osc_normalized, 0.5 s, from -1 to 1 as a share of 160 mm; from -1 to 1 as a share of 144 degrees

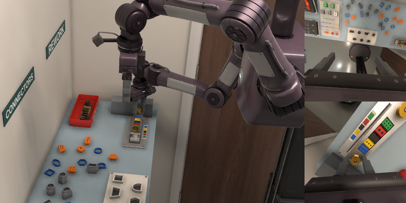R 468 -458 75, 0 0 -100, 73 68 0, 36. L 507 153 522, 0 0 -100, 0 -100 0, 110. Base. Camera 477 1272 1138, -3 -86 -51, -100 0 7

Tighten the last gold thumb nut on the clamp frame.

[-0.002, 0.001, -0.001, 0.003, -0.001, 0.418, 0.35, 0.000, 0.000, 0.000, 0.000, 0.000, 0.000, -1.00, 0.000, 0.000, 0.000]
